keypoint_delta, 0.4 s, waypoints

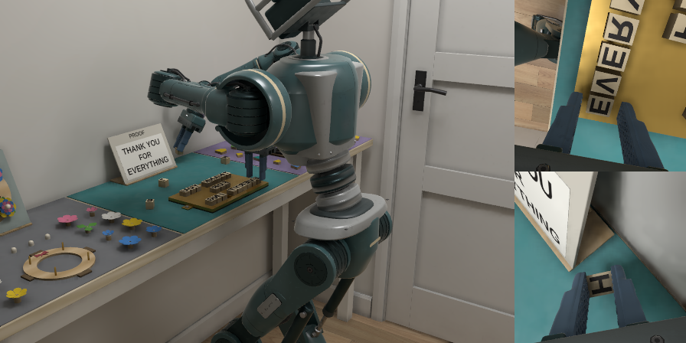R -262 552 1941, -44 87 -22, -46 0 89, 23. L -2 570 1705, 0 100 0, -82 0 57, 36. Base. Camera 609, 0 31 95, 100 0 0

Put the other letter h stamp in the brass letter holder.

R505482499559500473540501429 L487476488494500502506500501 B500500500
